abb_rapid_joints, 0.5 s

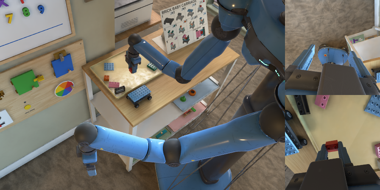R joints 43 10 96 0 -106 -67, 386 -500 91, 1 -1 -100, 41 -91 1, 31. L joints -11 40 75 0 -115 11, 635 110 231, 0 0 -100, 0 -100 0, 94. Torso joints 706. Base. Camera 568 489 1155, -16 -59 -79, -98 15 8
T_ROB_R: MoveAbsJ [42.9,10.2,96.3,0.0,-106.1,-67.2], vmax, fine, tool0;
T_ROB_R: g_MoveTo 30.5;
T_ROB_L: MoveAbsJ [-10.7,39.9,74.7,0.0,-114.7,10.7], vmax, fine, tool0;
T_ROB_L: g_MoveTo 94.0;
Set_torso [706.1];
Set_base [0.0,0.0,0.0];

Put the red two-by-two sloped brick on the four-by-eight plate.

T_ROB_R: MoveAbsJ [30.7,-4.1,113.9,-0.1,-109.9,-59.8], vmax, fine, tool0;
T_ROB_R: g_MoveTo 0.0;
Set_base [-0.1,-0.1,0.0];
